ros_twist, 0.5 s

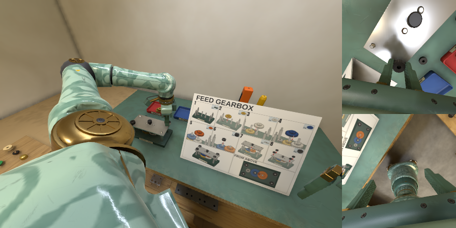R 411 -27 249, 0 0 -100, 0 -100 0, 110. L 334 500 99, 1 1 -100, 43 90 1, 25. Base. Head 62 39. Camera 132 76 525, 37 69 -63, 88 -47 0

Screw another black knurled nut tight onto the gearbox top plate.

right_twist: {linear: {x: 0.000, y: 0.000, z: 0.000}, angular: {x: 0.00, y: 0.00, z: 0.00}}
right_gripper: {position: 0.110}
left_twist: {linear: {x: 0.002, y: 0.001, z: 0.000}, angular: {x: 0.00, y: 0.01, z: -2.24}}
left_gripper: {position: 0.000}
cmd_vel: {linear: {x: 0.000, y: 0.000}, angular: {z: 0.000}}
head: {pan: 0.00, tilt: 0.00}
